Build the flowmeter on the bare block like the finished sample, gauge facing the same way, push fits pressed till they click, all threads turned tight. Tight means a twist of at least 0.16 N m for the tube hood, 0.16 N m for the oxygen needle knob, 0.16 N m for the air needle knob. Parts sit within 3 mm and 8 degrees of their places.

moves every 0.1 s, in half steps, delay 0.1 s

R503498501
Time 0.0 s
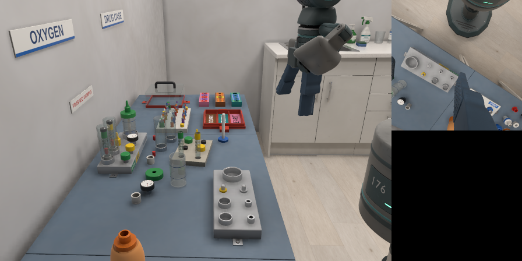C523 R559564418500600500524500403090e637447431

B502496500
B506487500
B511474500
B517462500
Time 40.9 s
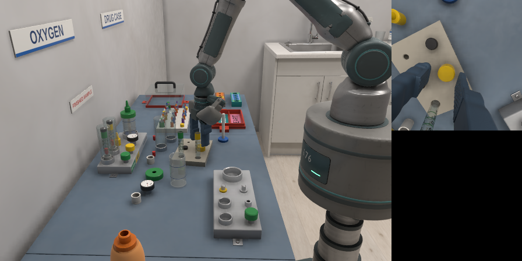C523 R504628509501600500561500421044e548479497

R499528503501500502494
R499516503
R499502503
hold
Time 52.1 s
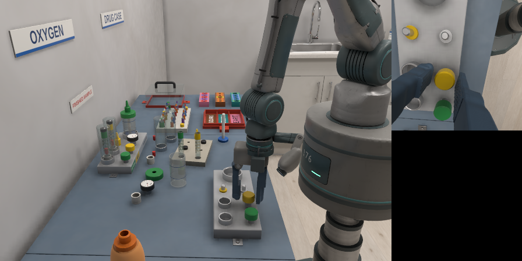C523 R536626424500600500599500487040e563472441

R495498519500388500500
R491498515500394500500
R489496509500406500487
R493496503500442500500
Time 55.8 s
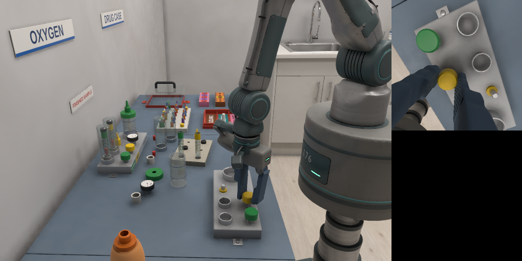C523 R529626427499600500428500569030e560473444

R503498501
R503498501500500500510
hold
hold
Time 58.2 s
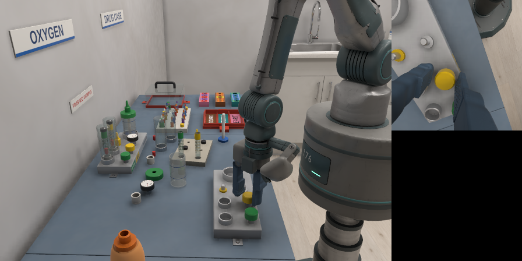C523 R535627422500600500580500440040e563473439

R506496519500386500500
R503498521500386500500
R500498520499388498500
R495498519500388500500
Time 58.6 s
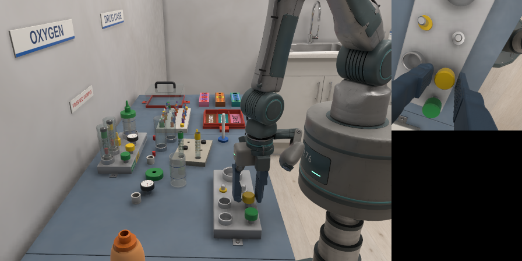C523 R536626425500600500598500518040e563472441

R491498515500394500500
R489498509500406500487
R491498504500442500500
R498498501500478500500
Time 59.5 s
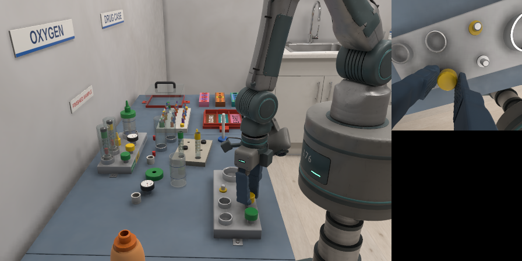C523 R534626428500600500560500580030e561472443

R511498491500604500500
R510498487500610500500
R505498487500614500500
R503498486500616500500
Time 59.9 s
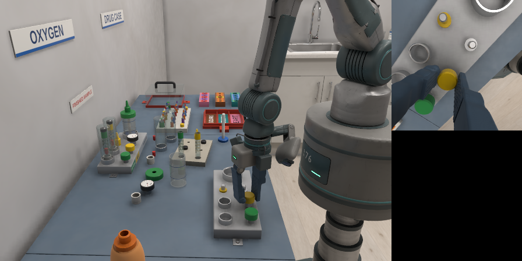C523 R535626425500600501596500527030e562472441

R501498487500616500500
R497498488498614501500
R495498489498612501500
R492498492501614502500
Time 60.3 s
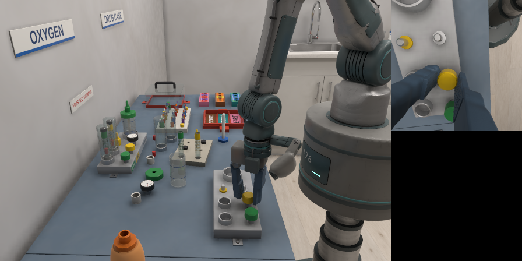C523 R535626422501600500584500446030e562473440

R490498493501614502500
R489498496501614502500
R487498501501614502500
R488498503501614502500
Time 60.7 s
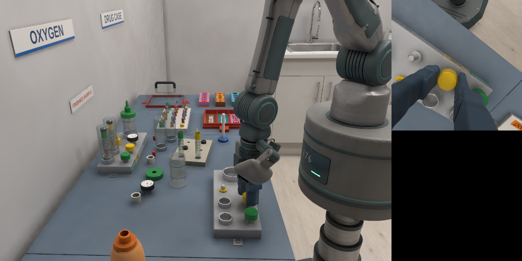C523 R532627421501600500518500402030e562474440

R488498507501614502500
R489498509503614501500
R492498512503614501500
R493498514503614501500
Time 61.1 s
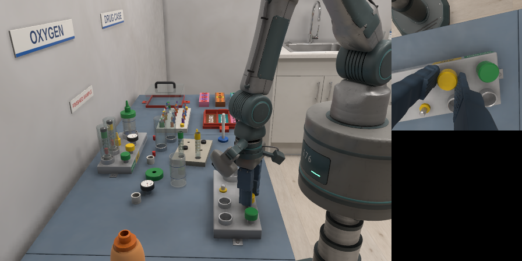C523 R529627421501600499440499420030e560474441

R496498517503614501500
R498498516502614499500
R503498516502614499500
R505498517502612499500
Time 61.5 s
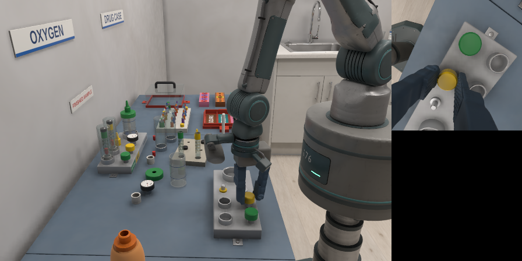C523 R528627424500600499400499491030e559474442

R509498516502606499500
R510498513502594499500
R508498508501558497500
R506498504501522497500
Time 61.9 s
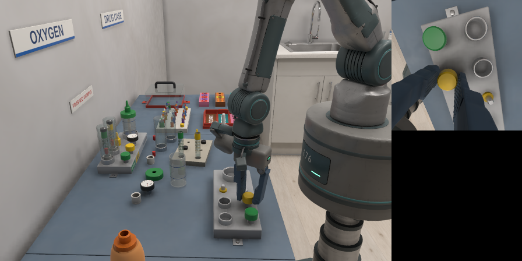C523 R528627427499600499421499562030e560473444

hold
R503498503500500500500
hold
hold
R501498502500500500500
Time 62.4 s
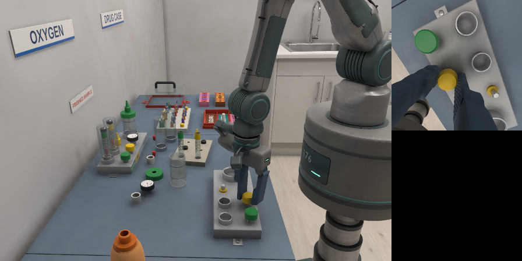C523 R529627427499600500428500570030e560473444

hold
hold
hold
R501498502500500500510
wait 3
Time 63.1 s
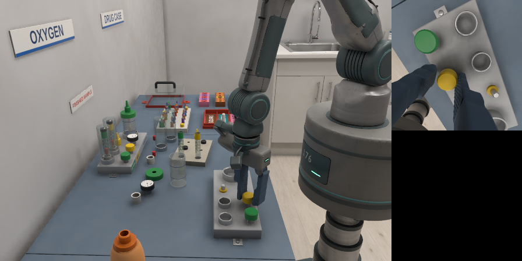C523 R529627427499600500429500570041e559473444

R503498501500496500500
R497498499500464500500
R493498494500422500500
R491498489500394500500
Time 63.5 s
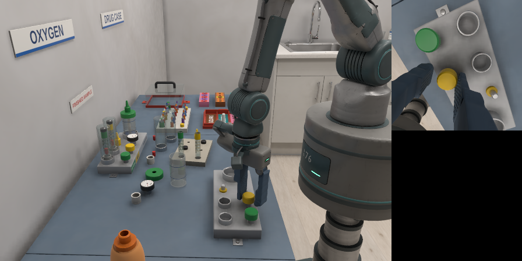C523 R528627427500600500422500563040e559474444

R495498485500386500500
R501498482500384500500
R505496482500382500500
R508496483499382498500
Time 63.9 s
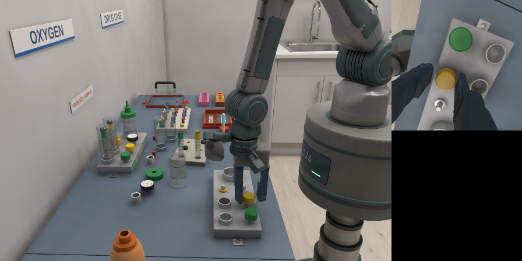C523 R527627424500600500401500488040e559474442

R511498486497384499500
R515498489497384499500
R518498492498382501500
R520498496500382500500
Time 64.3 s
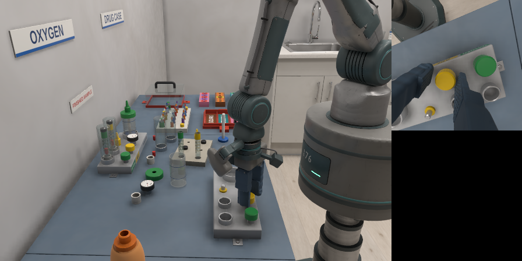C523 R529627421500600500443500418040e560474440

R522498499500384500500
R519496505499384498500
R518496507499382498500
R517498510497382499500
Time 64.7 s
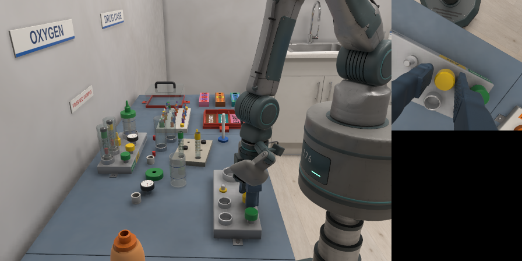C523 R533627420500600500525500403040e562474439

R515498513497384499500
R512498519500384500500
R509498520500382500500
R504498520500382500500
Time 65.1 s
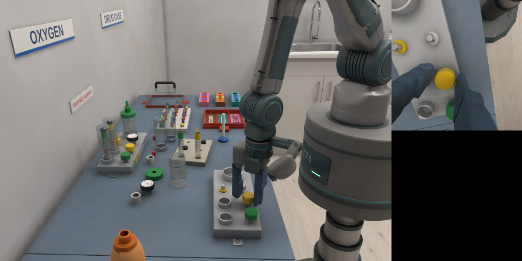C523 R536627422500600500589500455040e563473440

R501498522500384500500
R498498520500384500500
R495498519499382498500
R490498513500388500500
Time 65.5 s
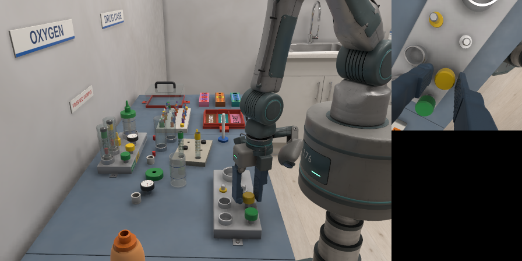C523 R536627426500600500593500537040e562472442

R486498508500398500487
R491496504500432500500
R497496503500470500500
R501498502
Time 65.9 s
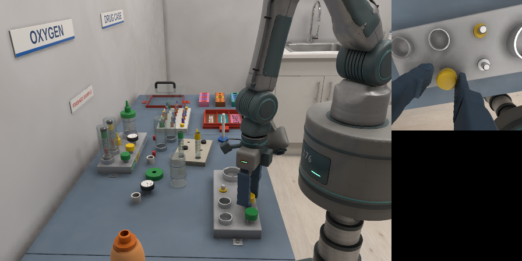C523 R534627428500600500547500588034e561472443

hold
hold
R506498499500542500500
R511498495500584500500
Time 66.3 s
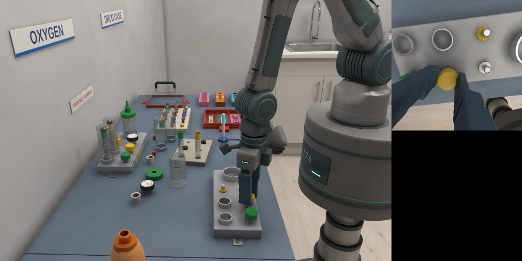C523 R533627428500600500544500590030e561472443

R512498493500608500500
R510498489500616500500
R508498488500620500500
R505498487498620501500
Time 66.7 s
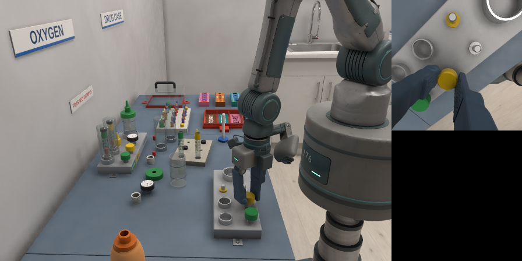C523 R535627426500600501592500539030e562472442

R501498487498618501500
R499498487498620501500
R495498489501620502500
R493498490501620502500
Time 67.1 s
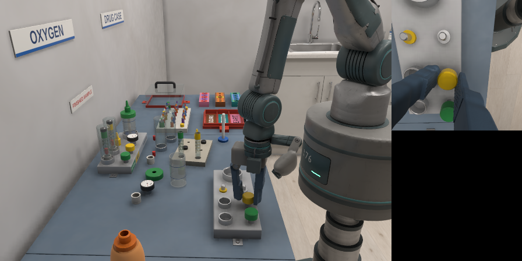C523 R535627423501600500590499456030e562473440

R490498493501620502500
R489498496499620503500
R489498500501620502500
R488498503501620502500
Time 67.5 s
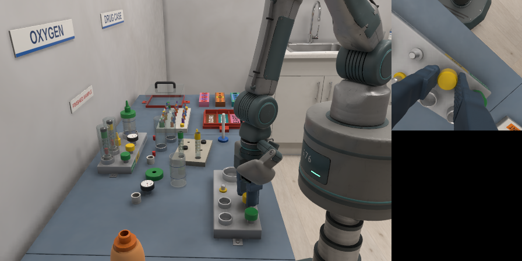C523 R532627421501600500524499403030e562474440

R490498507501620502500
R491498508503618501500
R492498512502618499500
R493498514502620499500
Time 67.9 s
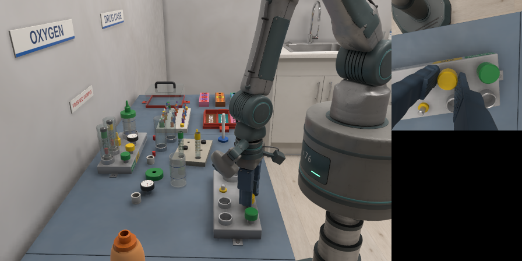C523 R529627421500600499442499418030e560474440

R496498517502620499500
R498498516503618501500
R503498516502606499500
R505498515502590499500
